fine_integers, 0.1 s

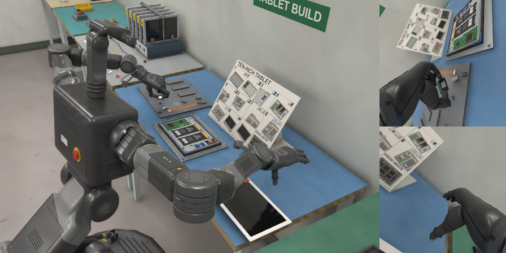R 474 -479 106, 41 -8 -91, 91 -4 42, 96, tips 15 -12 123, 21 106 124, 4 106 125, -13 107 122, -28 104 102. L 489 259 63, 37 3 -93, -45 88 -15, 21, tips 17 -22 107, 17 -70 108, 6 -45 64, -10 -41 58, -21 -41 53. Base. Camera -371 -975 878, 54 64 -55, 77 -64 1
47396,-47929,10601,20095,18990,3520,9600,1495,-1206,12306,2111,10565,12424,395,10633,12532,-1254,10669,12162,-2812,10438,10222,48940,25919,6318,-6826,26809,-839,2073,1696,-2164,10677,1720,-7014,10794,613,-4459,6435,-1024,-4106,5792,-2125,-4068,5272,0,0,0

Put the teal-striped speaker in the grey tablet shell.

47405,-47932,10595,20101,18995,3516,9600,1492,-1200,12307,2112,10562,12425,393,10631,12533,-1256,10666,12164,-2812,10435,10223,48016,23329,6789,-4489,26685,-855,550,1740,-2470,10530,1796,-6468,10621,612,-4409,6515,-1009,-4086,5809,-2059,-4064,5280,4,3,0
